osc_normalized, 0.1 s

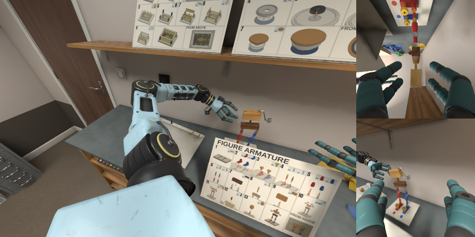R 642 164 337, 21 97 -8, 98 -21 0, 112, tips 19 -66 131, 19 66 131, -19 66 131, -19 -66 131. L 516 488 268, 72 -54 -44, 62 78 4, 50, tips 19 33 131, 19 -33 131, -19 -33 131, -19 33 131. Base. Head 72 38. Camera 80 85 652, 24 75 -62, 95 -30 0

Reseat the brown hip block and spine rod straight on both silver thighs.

[0.000, 0.000, 0.000, 0.000, 0.000, 0.000, -1.00, 0.000, 0.000, 0.000, 0.000, 0.000, 0.000, 0.000, 0.000, 0.000, 0.000, 0.000, 0.000, 0.028, -0.020, -0.016, 0.001, 0.007, 0.006, 0.10, 0.000, 0.000, 0.000, 0.000, 0.000, 0.000, 0.000, 0.000, 0.000, 0.000, 0.000, 0.000, 0.000, 0.000, 0.000, 0.000, 0.000]
